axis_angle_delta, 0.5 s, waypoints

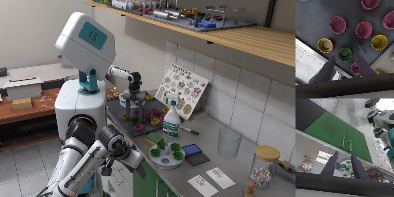R 263 -369 212, 34 37 -86, -73 68 0, 44. L 303 307 68, 0 0 -100, 94 -34 0, 65. Base. Camera 197 -1117 878, 12 89 -43, 99 -12 2

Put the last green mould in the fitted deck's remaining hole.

right position: 0.0 0.0 0.0
left position: 0.1 0.0 -3.1; rotation: -0.19 -0.94 0.29 0.1; gripper: 4.6
